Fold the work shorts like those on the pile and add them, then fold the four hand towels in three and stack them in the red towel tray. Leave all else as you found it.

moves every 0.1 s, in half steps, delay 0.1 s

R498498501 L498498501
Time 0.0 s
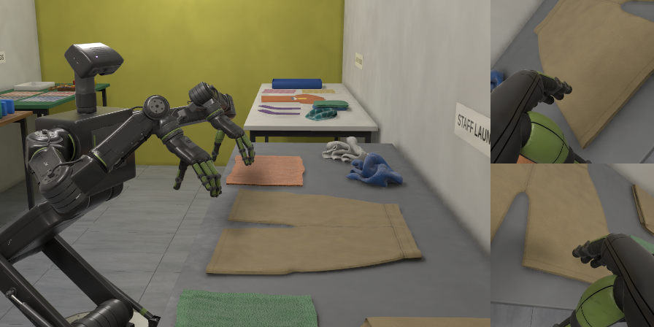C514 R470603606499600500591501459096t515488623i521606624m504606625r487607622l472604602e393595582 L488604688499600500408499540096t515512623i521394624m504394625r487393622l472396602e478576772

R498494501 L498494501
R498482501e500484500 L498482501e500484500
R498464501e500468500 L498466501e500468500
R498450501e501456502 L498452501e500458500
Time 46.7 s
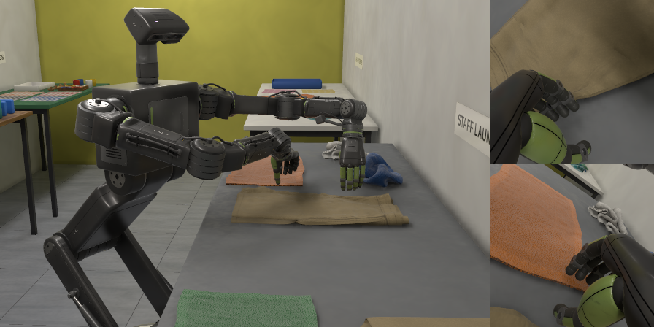C514 R528620704503594533528467590040t515521624i521575625m504576625r488577622l473579609e475581606 L577621687501595531513469594040t515480624i521425625m504424626r488423622l472421609e535571752

R497466479498508504500 L502468493493496498500
R498466476498510504500 L502468493490494498500
R496470471498512504500e499466477 L501472492489494499500
R497478469498514504500e495466473 L501480489492494499500
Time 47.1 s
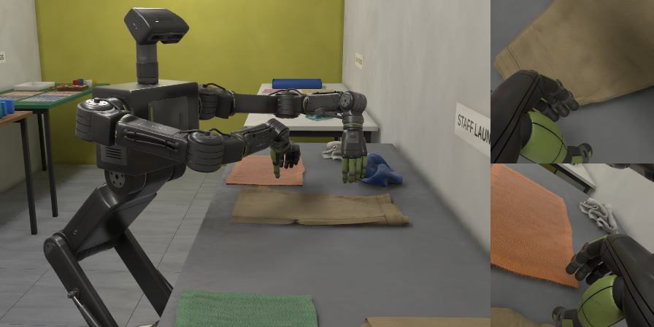C514 R528614699502595532536469588043t515518625i521576625m504576625r488577622l472579609e474575600 L578615686501597524509475597044t515482625i521424625m504423626r488424622l472421609e535570754

R497486463498514504500 L503486485492494499500
R496492456498516504500 L501490480493494498500
R497494450498518507500 L502492477494494500500
R497494442498518507500 L502492475494494500500
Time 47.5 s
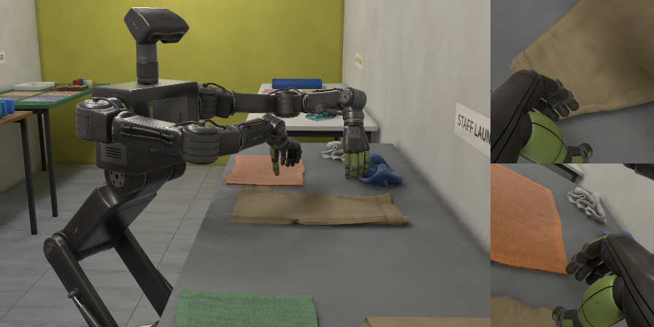C514 R528611691503595531545471584043t515518625i521576625m504576625r488577622l472579609e472571594 L579612683501598519505481598044t515482625i521424625m504423626r488424622l472421609e535570753

R499492435497520505500 L503494473494492500500
R501494428497522505500 L504494468494492500500
R502494419497524505500e470470452 L504492462493492498500
R501496412497524508500e467472452 L503492458493492498500
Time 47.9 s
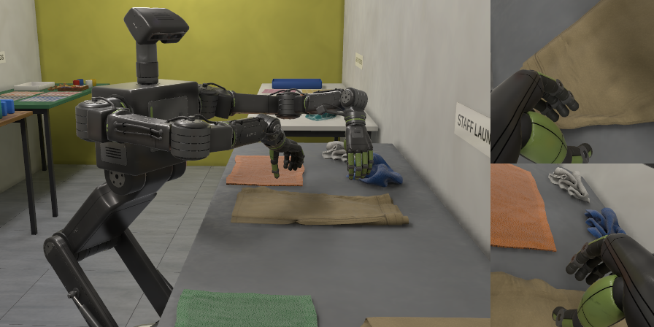C514 R528610677503596529559475577043t515518625i521576625m504576625r488577622l472579609e467566584 L580612676500599515499485599044t515482625i521424625m504423626r488424622l472421609e536570750

R504494407497526508500e462478453 L503494455493492498500
R505494401497526508500e460486453 L504494449492490499500
R506496397497526508500e458488457 L503496445492490499500
R508498396497528508500e460484463 L501496443492490499500
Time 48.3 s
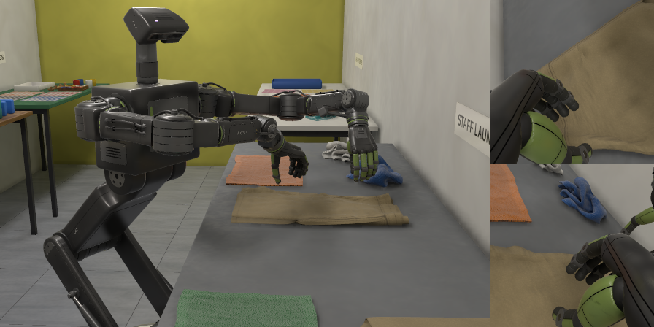C514 R530609653502597526576482562043t515518625i521576625m504576625r488577622l472579609e456560571 L582611665500600509491491599044t515482625i521424625m504423626r488424622l472421609e539571743

R509498394497528508500e460488466 L499496440492490499500
R511494393495528507500e460484469 L499492438492490499500
R512496397495528507500 L496496437493490498500
R514498403497528505500 L496498437493490498500
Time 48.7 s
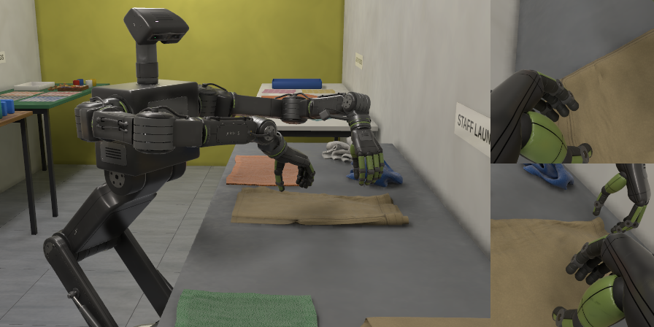C514 R532609630502597523589488545043t515518625i521576625m504576625r488577622l472579609e447557564 L582610651499600503484497599044t515482625i521424625m504423626r488424622l472421609e541573735

R515498408497528505500 L495496436493488501500
R518500411495528504500 L492498433494484502500e508496454
R521500414497528503500 L491500431495484504500
R523502419498526501500 L491500431495484504500
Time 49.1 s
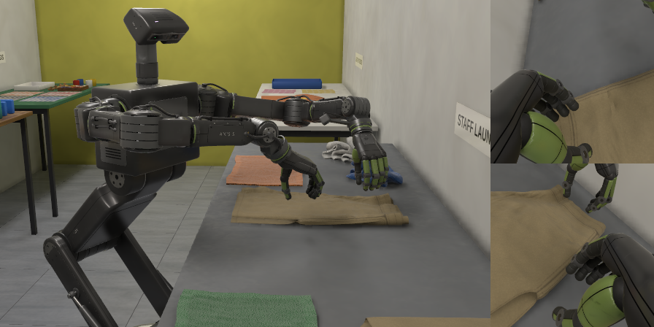C514 R537610610503598520597492525043t515518625i521576625m504576625r488577622l472579609e443556561 L581611636498600499474501597044t515482625i521424625m504423626r488424622l472421609e543573725

R526504423497524500500 L491500431495484504500
R525504428496522501500e505500503 L491502434495486504500
R528504434496522501500e512496508 L489502435496486501500
R529504438497520500500e516500510 L489502438496486501500
